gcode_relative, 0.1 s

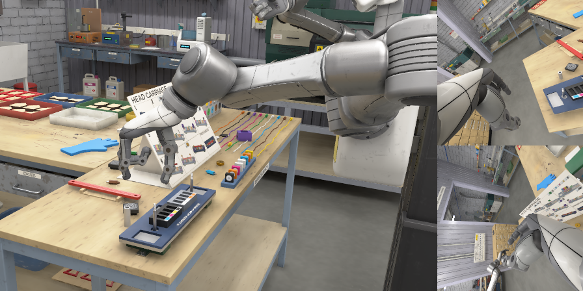R 428 -209 552, -16 97 16, 80 22 -56, 17, tips 15 27 134, 17 73 135, 7 47 80, -10 43 71. L 433 510 229, 0 0 -100, -97 -24 0, 37, tips 13 -14 134, 16 -88 136, 7 -47 80, -11 -43 71. Base. Camera 46 1202 551, 32 -90 -31, -94 -35 5

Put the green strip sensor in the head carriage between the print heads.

T1 G91 G1 X22.2 Y-13.6 Z15.0 A8.0 B7.5 C-1.8 S16.9
T2 G91 G1 X0.0 Y0.0 Z0.0 A0.0 B0.0 C0.0 S37.3
